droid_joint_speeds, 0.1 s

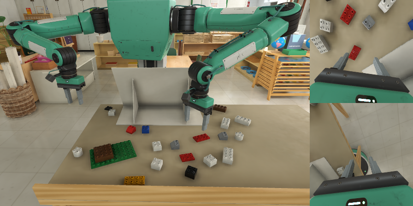R joints 80 53 -99 124 -104 80 70, 451 -219 848, -1 0 -100, 4 -100 0, 46. L joints 96 65 -124 121 77 -65 22, 448 335 813, 0 0 -100, -59 -80 0, 78. Torso joints 616. Base. Camera 1081 337 1211, -86 -23 -45, -25 97 -1

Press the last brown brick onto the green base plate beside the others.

[0.05, 0.00, -0.03, 0.00, 0.03, -0.01, 0.00, 0.58, -0.28, 0.74, 0.34, 0.12, -0.12, -0.22, -0.41, 0.29, -0.011, 0.000, 0.000, 0.00]
